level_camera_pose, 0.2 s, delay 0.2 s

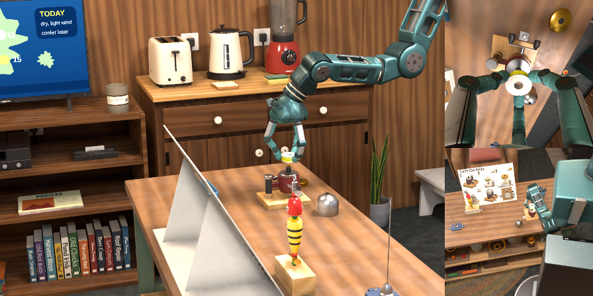R 160 565 1805, 0 100 0, 100 0 -3, 36, tips 0 -26 152, 22 13 152, -24 14 152. Base. Camera 697, -1 29 96, 100 3 0
R540641701500600500600500497036t500500500i500500500m500500500 B500500500

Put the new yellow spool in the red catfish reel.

R540642702500600500600500496021t500506498i492495497m507496498
